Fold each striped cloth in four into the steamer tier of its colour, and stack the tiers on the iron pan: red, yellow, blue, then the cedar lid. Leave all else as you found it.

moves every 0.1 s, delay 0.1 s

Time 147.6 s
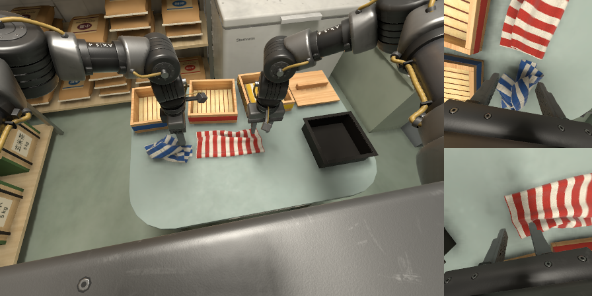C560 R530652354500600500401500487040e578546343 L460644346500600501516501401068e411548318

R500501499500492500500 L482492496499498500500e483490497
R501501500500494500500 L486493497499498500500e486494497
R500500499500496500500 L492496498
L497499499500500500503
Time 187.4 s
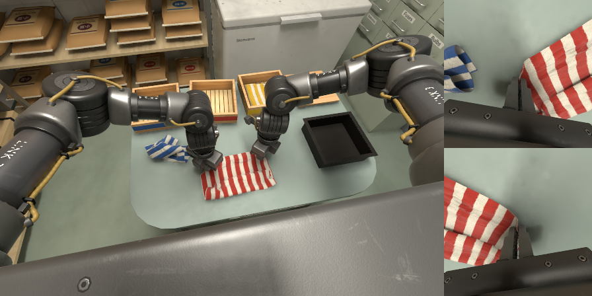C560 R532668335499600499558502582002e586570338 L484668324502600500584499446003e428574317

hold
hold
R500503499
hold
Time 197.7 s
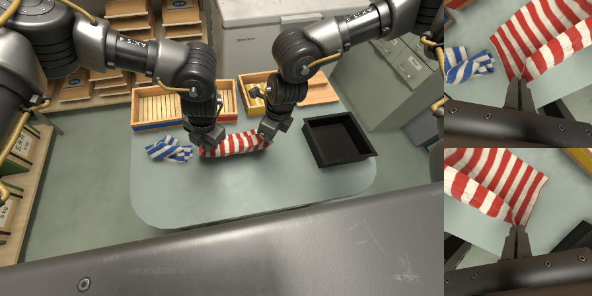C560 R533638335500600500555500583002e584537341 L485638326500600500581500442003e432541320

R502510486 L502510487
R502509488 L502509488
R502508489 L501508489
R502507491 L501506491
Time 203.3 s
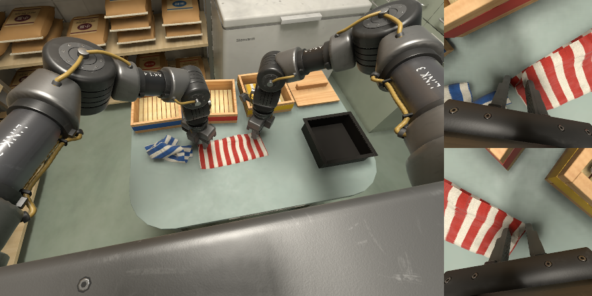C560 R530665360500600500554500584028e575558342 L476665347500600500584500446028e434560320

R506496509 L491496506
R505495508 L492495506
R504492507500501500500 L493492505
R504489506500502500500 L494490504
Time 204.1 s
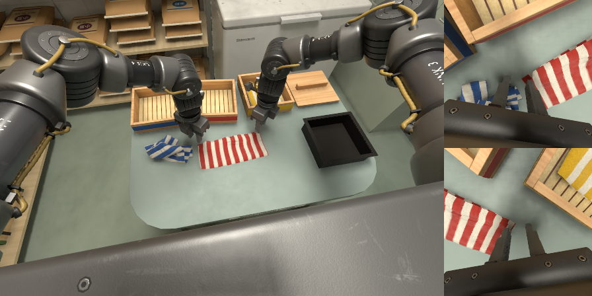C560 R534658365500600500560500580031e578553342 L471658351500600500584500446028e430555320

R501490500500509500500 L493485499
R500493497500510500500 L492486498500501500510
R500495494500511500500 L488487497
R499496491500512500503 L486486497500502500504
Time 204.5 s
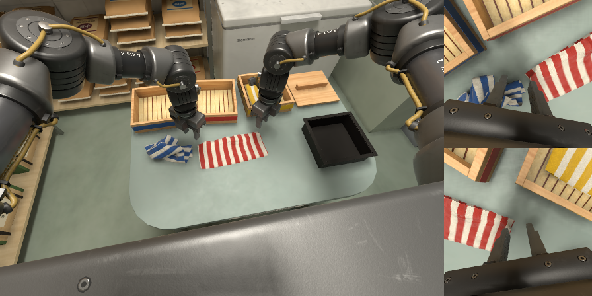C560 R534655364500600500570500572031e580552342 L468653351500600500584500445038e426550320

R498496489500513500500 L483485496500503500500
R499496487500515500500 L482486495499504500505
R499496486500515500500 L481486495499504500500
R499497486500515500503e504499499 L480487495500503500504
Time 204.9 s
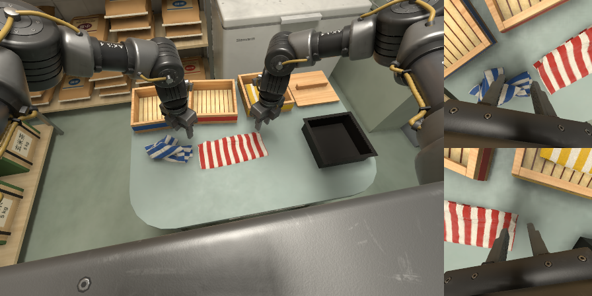C560 R533653360500600500582500558034e582553342 L462647349500600500581500442047e419545320

R499497486500515500500 L480487495500503500500
R498497486500514500500 L481488495500504500504
R498498486500513500500 L482490495
R499498487500511500503 L484491496500503500504
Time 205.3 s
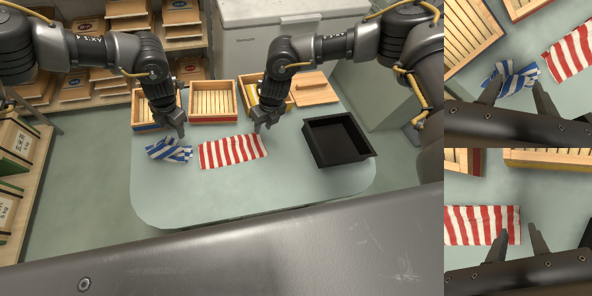C560 R533653354500600500591500542037e584553341 L454643347500600500579500438055e411541318

R500498490500509500500 L487492497
R500499492500507500500 L490494498500502500500e491490497
hold
R500500498500502500500
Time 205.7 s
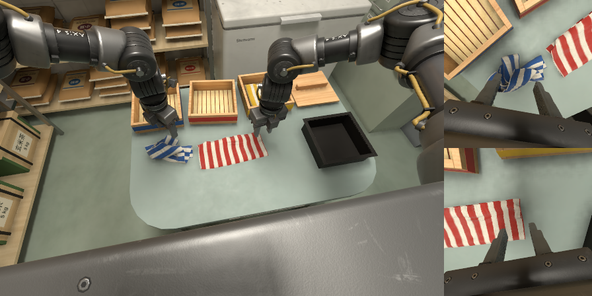C560 R533652351500600500595500532040e585554341 L450641346500600500577500436059e407538317

R500499500 L500499500
hold
hold
R499504499 L500500499
R500509499499501501500
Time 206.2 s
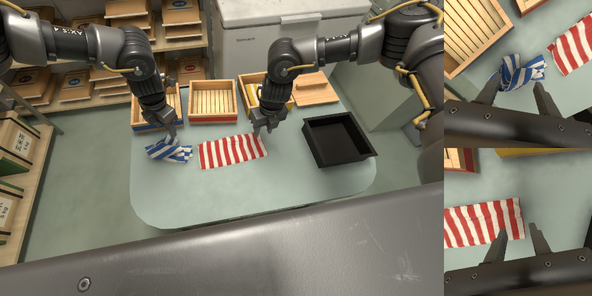C560 R533652351500600500595500532040e585554341 L450640346500600500577500436059e407537317

R500514498499502501500
R501516498499503501500
R500518497500503501500
R500519497500503502500
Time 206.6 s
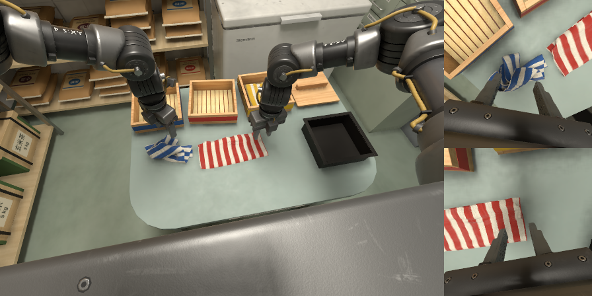C560 R533657351499600499596501529040e585558340 L450640346500600500577500436059e407538317

R500518497e501511498
R500516498500502501500e499508499
R500513499500502501500
R500510499 L500500500
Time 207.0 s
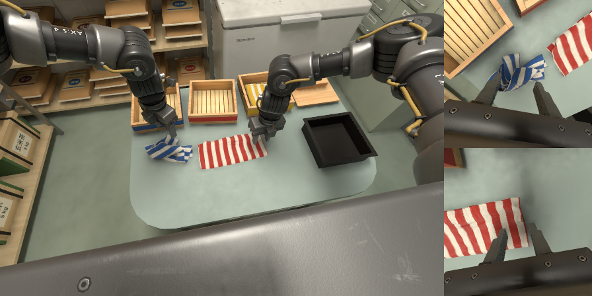C560 R533664350497600499596503526040e585562340 L450640346500600500577500436059e407538317

R500506499
R500503499
hold
hold
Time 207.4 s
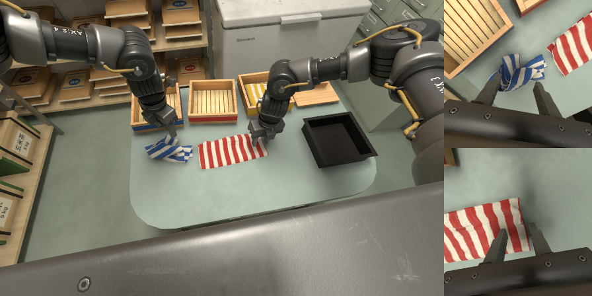C560 R533666349497600499597503526040e585563339 L450640346500600500577500436059e407538317

hold
R500500500
R500501500
R500502500
R500503500
R500503500
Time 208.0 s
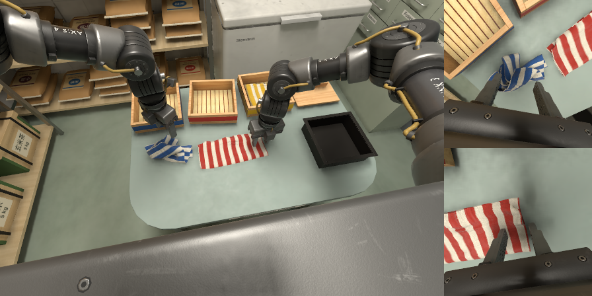C560 R533666349497600499597503526040e585564339 L450640346500600500577500436059e407538317

R500503500
R499503500
R500503499
R499503499500500500494
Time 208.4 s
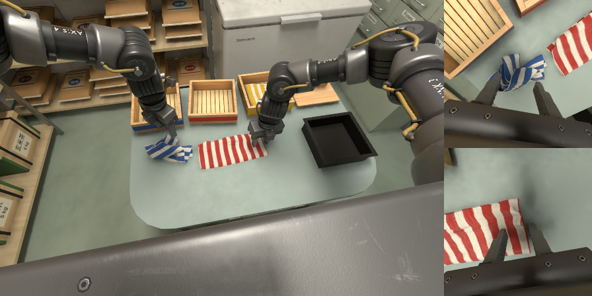C560 R533668350497600499597503526040e584564339 L450640346500600500577500436059e407537317

R498503499
R497503499499500500489
R498502499
R498503498500500500490
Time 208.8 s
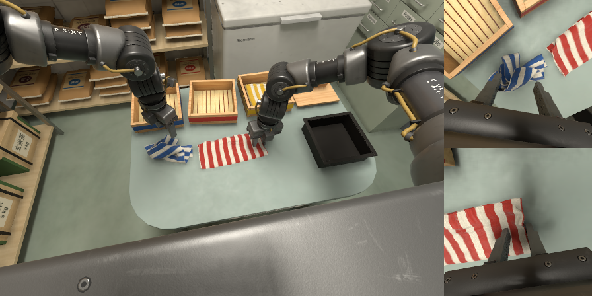C560 R532668350496600499597504525029e584565340 L450640346500600500577500436059e408538317

R497503498500500500490
R498502498500500499496
R497503498
R497503498500500499494
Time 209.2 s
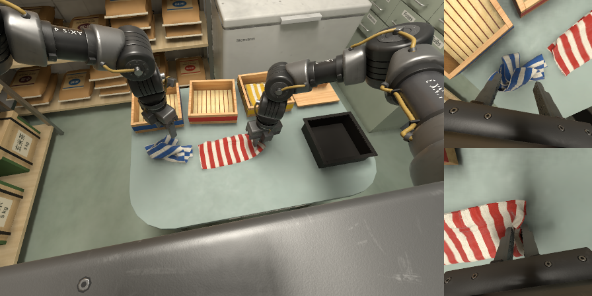C560 R531668349496600499597504525016e583565340 L450640346500600500577500436059e407538317

R496502498
R497502498500500500494
R497503498499500500494
R497503498499500500495
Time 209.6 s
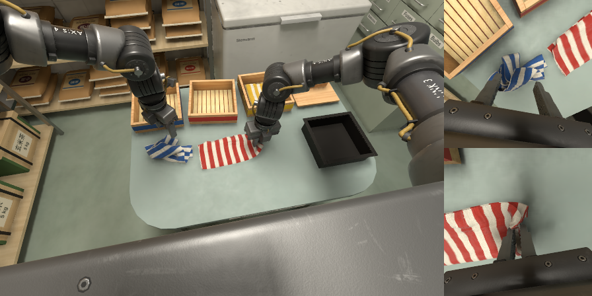C560 R529667349497600499597503525010e582565340 L450640346500600500577500436059e407538317

R496502498500500500495
R497502498500500500495
R498503499
hold
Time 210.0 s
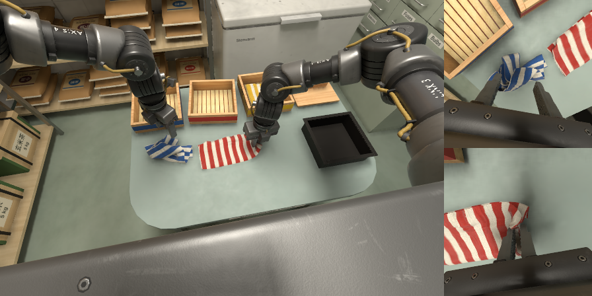C560 R528667349497600499597503525010e581565340 L450640346500600500577500436059e407538317

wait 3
R500502499
R500501499500500499500
R500500499
R500498499500500498500
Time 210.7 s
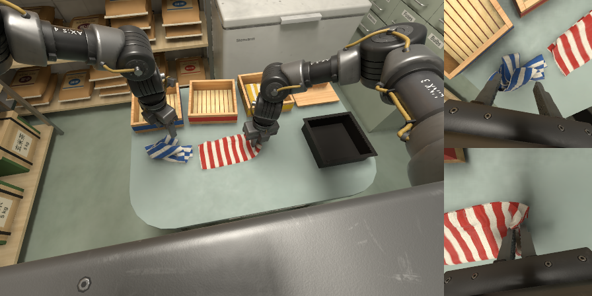C560 R528667349497600499597503525010e581565340 L450640346500600500577500436059e407538317

R500495499500499499500
R499492500500498499500
R498487500500497499500
R496483500500496499500
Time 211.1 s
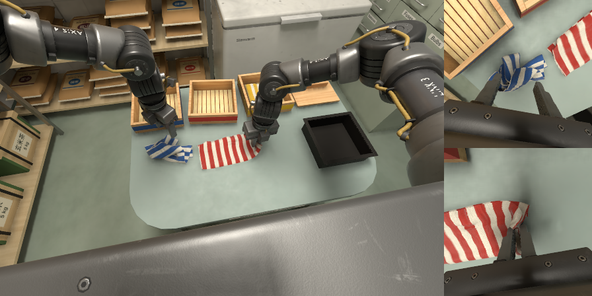C560 R528665348498600499596502527010e580563341 L450640346500600500577500436059e407537317

R495478499500495500500
R494476499500495500500
R494474500501494499500
R493472499500494499500
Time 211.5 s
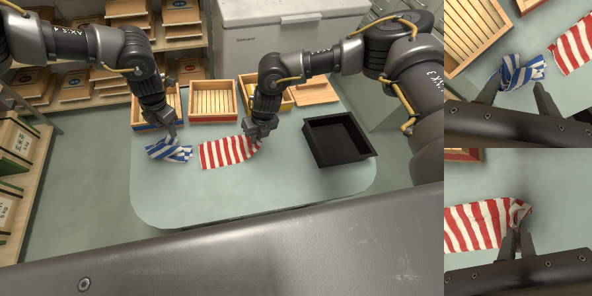C560 R526657348499600499595501532010e579558342 L450640346500600500577500436059e407537317

R493471499500494499500e495478503
R493472499500495500500e494478503
R493472500500496500500
R494474500500497500500
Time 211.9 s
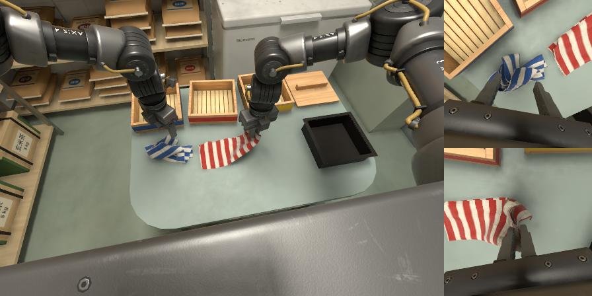C560 R524647348500600500592500540010e578550343 L450641346500600500577500436059e408538317

R494474501500498500500
R494475501500498500500
R493475502
R493475502501499500500
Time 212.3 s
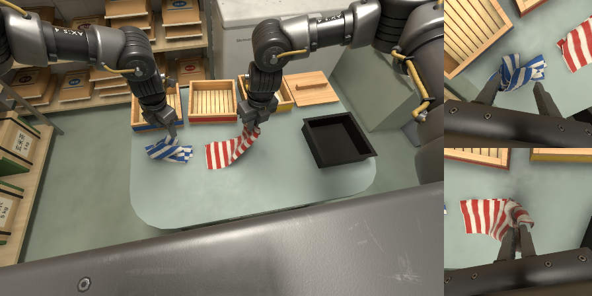C560 R521637348500600500591500542010e577544343 L450641346500600500577500436059e407538317

R492475503501499500500e494475500
R493475504502499500500e492470499
R493474506e492470498
R493474506502499500500
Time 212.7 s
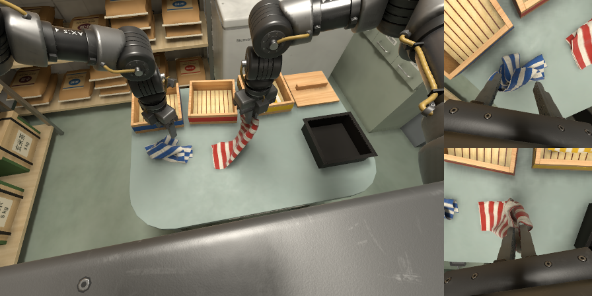C560 R519629349500600501590500543010e575537343 L450641346500600500577500436059e407538317

R493474507
R494475507502499500500e495478497
R494476508e494472495
R495476508502500501500e495473494
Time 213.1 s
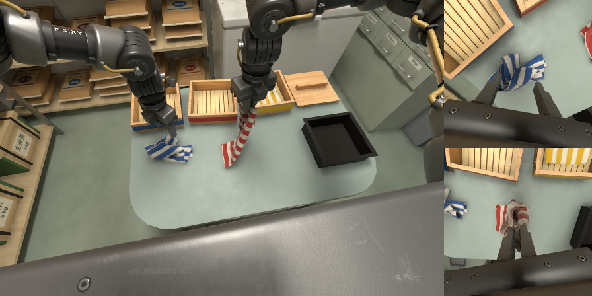C560 R516619352500600504590499544010e573528342 L450641346500600500577500436059e407538317

R495477509502500501500
R496477510
R497478512502500500500
R498477513502501501500
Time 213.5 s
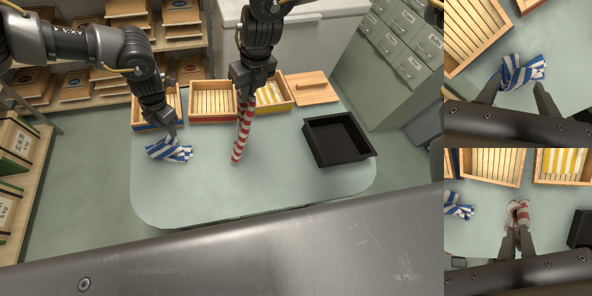C560 R514609356499600506590499544010e571518340 L450640346500600500577500436059e407537317

R497476515502503501500
R497476517502505501500
R496476519503506501500
R496478520503507501500e494486496
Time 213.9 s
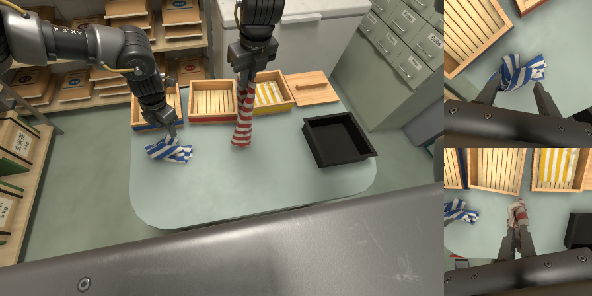C560 R513601361498600509591498541010e571514338 L450640346500600500577500436059e407537317

R496480521502508501500e491484495
R497483522502508501500e489482494
R496487521502507501500e489487495
R496490520502506501500
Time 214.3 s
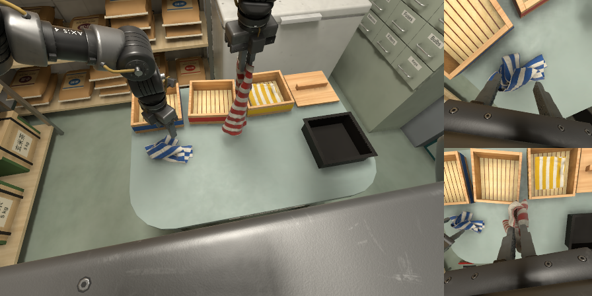C560 R512593370497599512595499531010e567508336 L450641346500600500577500436059e407538317

R496495518502506501500
R497498518501506501500
R497500518501506500500
R496499518501505500500
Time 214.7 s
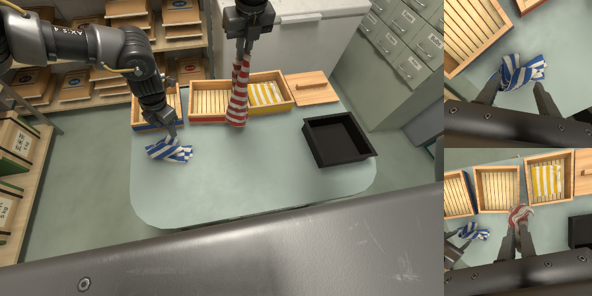C560 R511591377497599514597499524010e563508337 L450640346500600500577500436059e407537317

R495499518502505500500
R494499518501505501500
R494500518501505501500
R495500518501505500500
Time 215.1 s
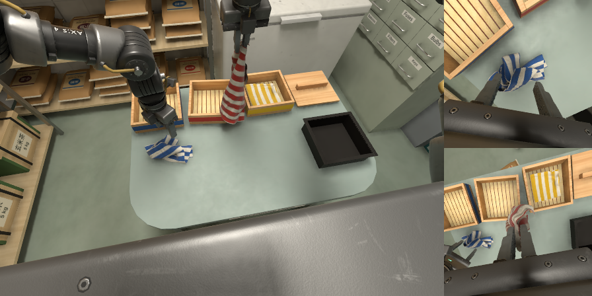C560 R509591384498599515599500517010e558510337 L450640346500600500577500436059e407538317

R495500517501505500500
R495499516501505500500
R495499515501505501500
R495499514501504500500
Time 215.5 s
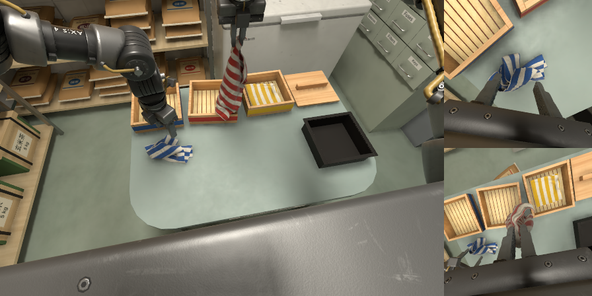C560 R507591390499599516599500511010e552512338 L450640346500600500577500436059e407537317

R496500513501503500500
R496500511501503500500
R497500509501503501500
R497499507
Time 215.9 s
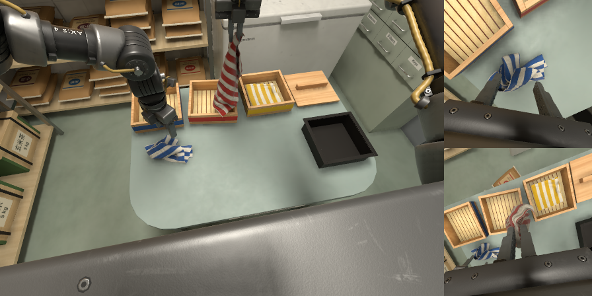C560 R505591395499599517600500506010e547514338 L450640346500600500577500436059e407538317

R499499504500501500500
hold
R500500500
hold
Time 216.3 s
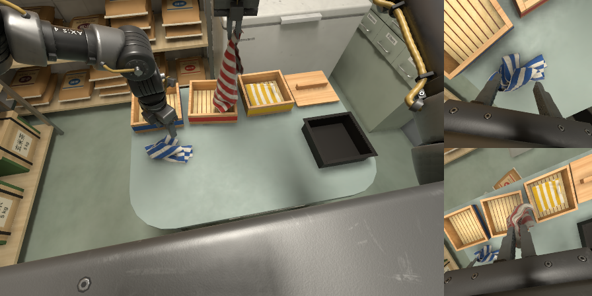C560 R505591396499599517600500505010e545514338 L450640346500600500577500436059e407538317

hold
hold
hold
hold
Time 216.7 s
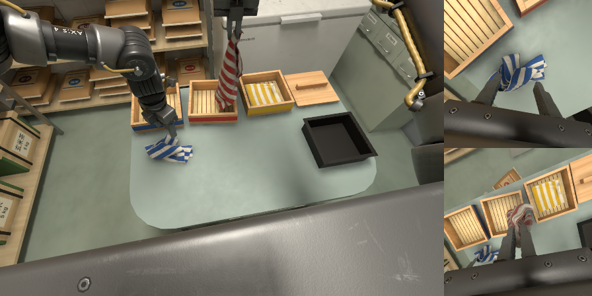C560 R505591397499599517600500505010e545514338 L450640346500600500577500436059e407538317

hold
hold
hold
hold
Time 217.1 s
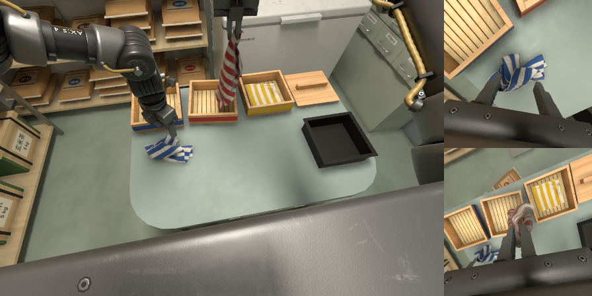C560 R505591397499599517600500505010e545514338 L450640346500600500577500436059e407538317

hold
hold
hold
hold
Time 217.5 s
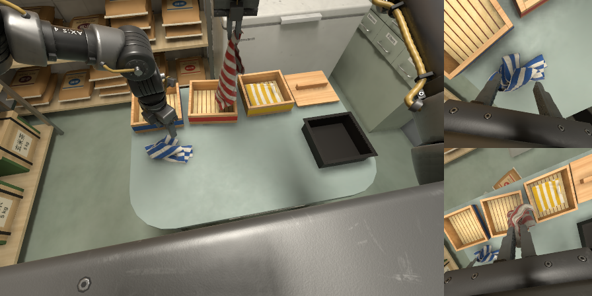C560 R505591397499599517600500505010e545514338 L450640346500600500577500436059e407538317

hold
hold
hold
hold
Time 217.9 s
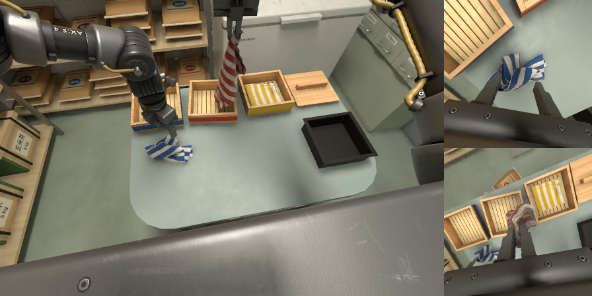C560 R505591397499599517600500505010e545514338 L450640346500600500577500436059e407538317

hold
hold
hold
hold
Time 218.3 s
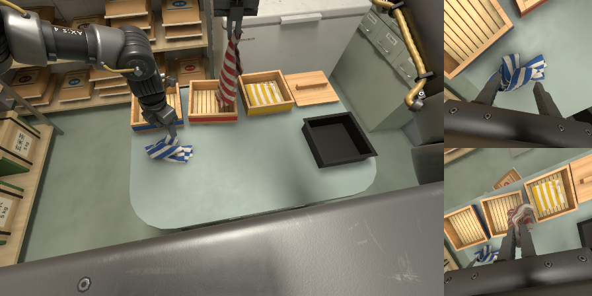C560 R505591397499599517600500505010e545514338 L450640346500600500577500436059e407538317

hold
hold
hold
hold
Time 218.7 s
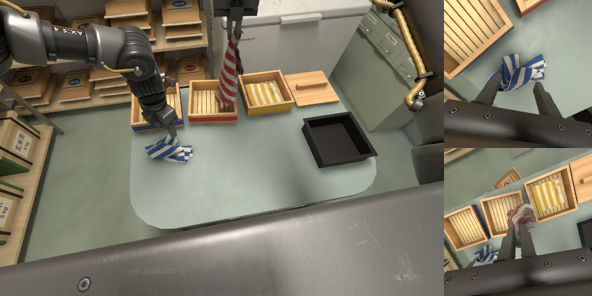C560 R505591397499599517600500505010e545514338 L450640346500600500577500436059e407538317

hold
hold
hold
hold
R503500496
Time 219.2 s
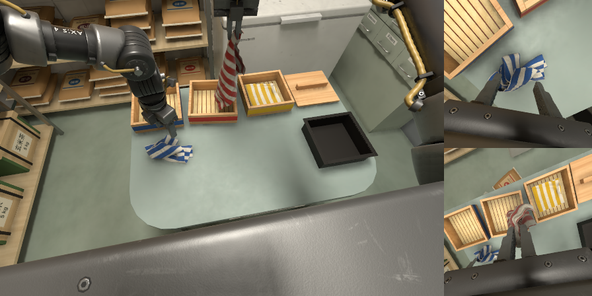C560 R505591397499599517600500505010e545514338 L450640346500600500577500436059e407538317

R506500491499499500500
R509500487499497500500
R511499485499496500500
R512499482498496500500
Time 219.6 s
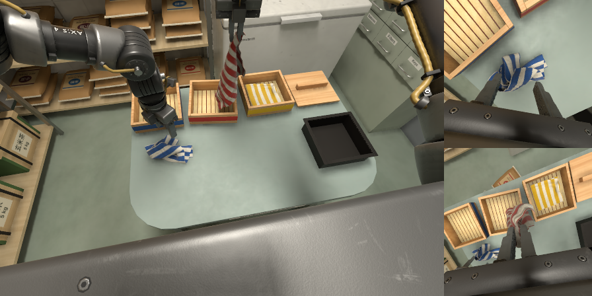C560 R507591393499599516600500507010e551513338 L450640346500600500577500436059e407538317

R512499481498496500500
R512499480498496500500
R513500480498496500500
R514500479498496500500
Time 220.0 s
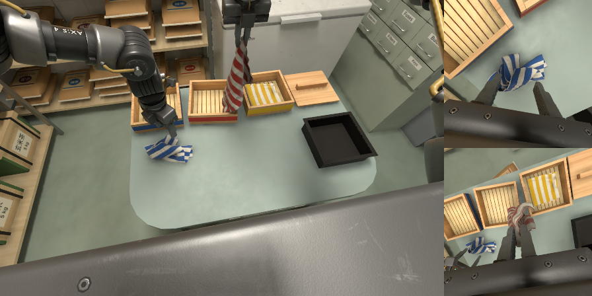C560 R511590386498599515599500512010e561511338 L450640346500600500577500436059e407538317

R515500479498496499500
R515499479498496499500
R515499480498496499500e521495496
R515500480498496500500e521494495
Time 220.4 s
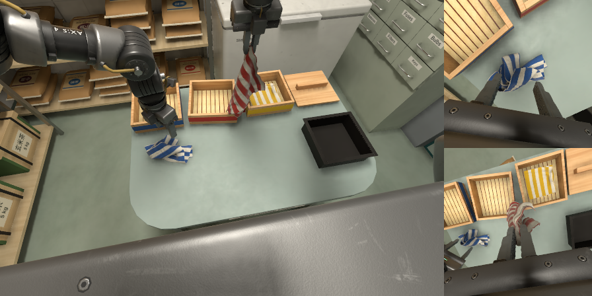C560 R517590378498599512598500518010e569510337 L450640346500600500577500436059e407537317

R515500482498496500500
R515500483498497500500e518492494
R515500483498497500500e516490493
R516501483498497499500e516491493
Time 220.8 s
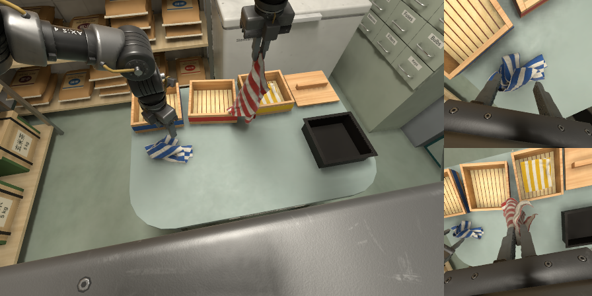C560 R523591372498599510598500522010e576507334 L450641346500600500577500436059e407538317

R517502483498497499500e518496494
R518501483498498500500e519498494
R518502483498498500500
R519503483498498500500
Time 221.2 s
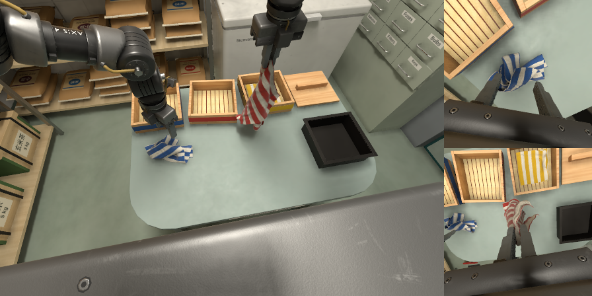C560 R529591365498600508597500525010e584505332 L450641346500600500577500436059e408538317

R519503483498497499500
R520503483498497499500
R519503483498497499500
R520504484497498499500
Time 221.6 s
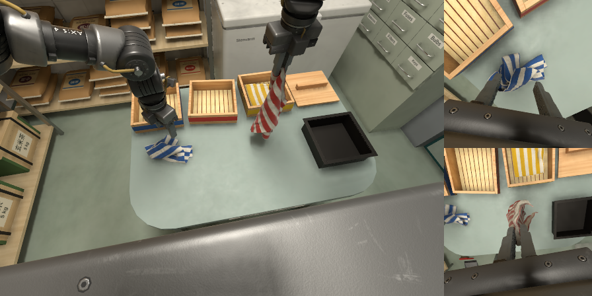C560 R536592359499600505596500529010e592506330 L450641346500600500577500436059e407538317

R519504485497498500500
R518504486498498500500
R517503486499498500500
R516503487499498499500
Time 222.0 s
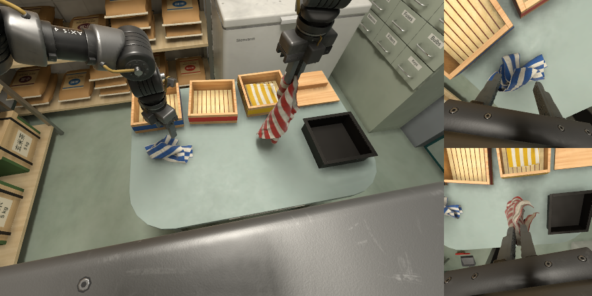C560 R543594353499600503595500532010e599508327 L450641346500600500577500436059e407538317

R514503488498498499500
R513503490
R511502491498499499500
R510501492
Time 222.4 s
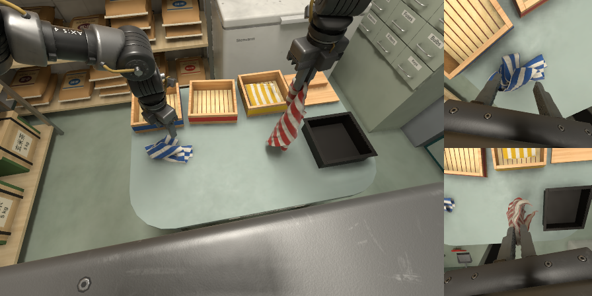C560 R549595349500600501594500534010e603509325 L450641346500600500577500436059e407538317

R508501493499499500500
hold
hold
R500500500
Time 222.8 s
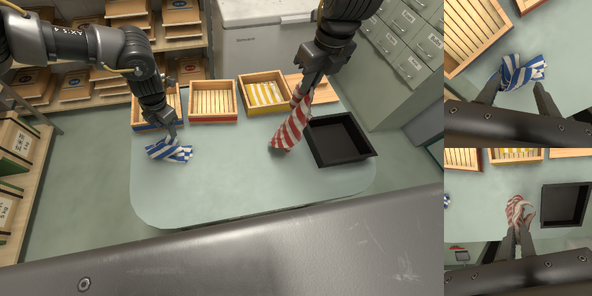C560 R551596347500600500594500535010e605509324 L450640346500600500577500436059e407538317

Re499496499
hold
hold
hold
